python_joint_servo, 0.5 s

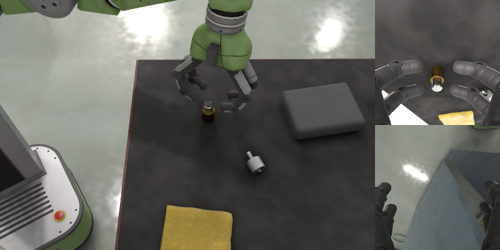R joints 46 79 33 5 112 157 -24, 500 -628 162, 0 0 -100, 0 100 0, 126, tips 18 -74 147, 18 74 147, -18 74 147, -18 -74 147. L joints 43 44 51 18 80 -154 -117, 540 536 29, 13 -20 -97, 83 56 0, 37, tips 18 27 131, 18 -27 131, -18 -26 131, -18 26 130. Torso joints 784. Camera 884 293 590, -48 27 -84, 52 86 -2
right.servo_j([0.803, 1.372, 0.569, 0.086, 1.956, 2.742, -0.418])
right.gripper.move(0.126)
right.move_thumb(0.018, -0.074, 0.147)
right.move_index(0.018, 0.074, 0.147)
right.move_middle(-0.018, 0.074, 0.147)
right.move_ring(-0.018, -0.074, 0.147)
left.servo_j([0.744, 0.771, 0.898, 0.319, 1.405, -2.689, -2.038])
left.gripper.move(0.037)
left.move_thumb(0.018, 0.027, 0.131)
left.move_index(0.018, -0.027, 0.131)
left.move_middle(-0.018, -0.026, 0.131)
left.move_ring(-0.018, 0.026, 0.130)
torso.move(0.784)

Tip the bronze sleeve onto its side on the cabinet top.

right.servo_j([0.803, 1.377, 0.568, 0.083, 1.956, 2.744, -0.420])
left.servo_j([0.688, 0.724, 0.896, 0.359, 1.208, -2.633, -2.094])
torso.move(0.783)
